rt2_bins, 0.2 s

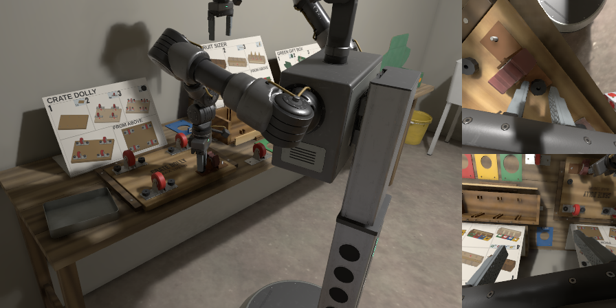R 583 -257 460, 0 0 -100, 0 100 0, 110. L 459 45 56, 0 0 -100, -34 94 0, 33. Base. Camera -216 1004 751, 44 -76 -48, -85 -52 4

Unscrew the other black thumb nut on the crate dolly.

0 128 128 128 128 128 128 0 128 128 120 128 128 128 178 128 128 128
